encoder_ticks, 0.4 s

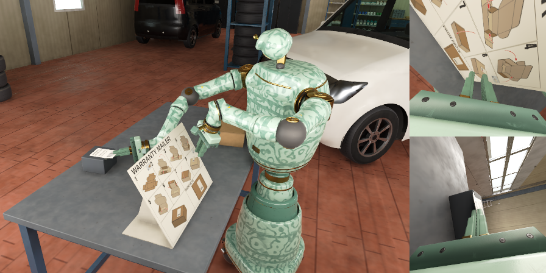R joints 83 18 -124 55 4 -64 66, 759 -237 880, 98 -18 -12, 11 -8 99, 0. L joints 100 37 -92 112 107 -80 104, 482 69 987, 18 -32 -93, 5 -94 33, 16. Torso joints 306. Base. Camera 958 1059 1571, -41 -81 -43, -90 43 4
2989,2253,642,2676,2089,1323,2796,0,3184,2467,996,3319,3268,1142,3227,16,306,0,0,2048

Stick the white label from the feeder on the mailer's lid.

3048,2313,669,2830,2147,1251,2744,0,3183,2467,996,3319,3267,1142,3227,16,306,0,0,2048
